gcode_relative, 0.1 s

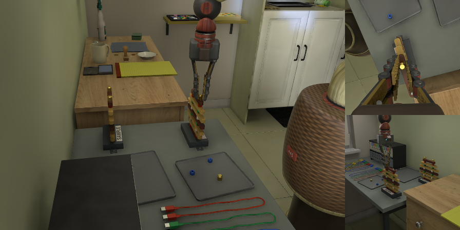R 497 -134 979, 0 0 -100, 98 -19 0, 13. Base. Camera 735 781 1384, -14 -88 -46, -99 14 3

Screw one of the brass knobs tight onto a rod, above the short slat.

G91 G1 X-0.2 Y-0.3 Z0.0 A0.0 B0.0 C-1.0 S0.0
